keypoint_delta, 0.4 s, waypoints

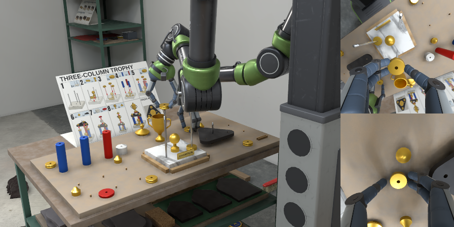R 50 603 1600, 0 100 -1, 57 0 -82, 44, tips 0 -31 145, 12 31 146, -12 31 147. L -40 430 1379, 1 100 0, -100 1 0, 28, tips 0 23 145, 12 -23 146, -12 -23 146. Base. Camera 638, -1 32 95, 100 4 0

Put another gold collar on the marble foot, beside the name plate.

R500501500498499504503500496t500500500i500500500m500500500 L516576460485486562451487586t500489497i500509498m500509498 B500500500
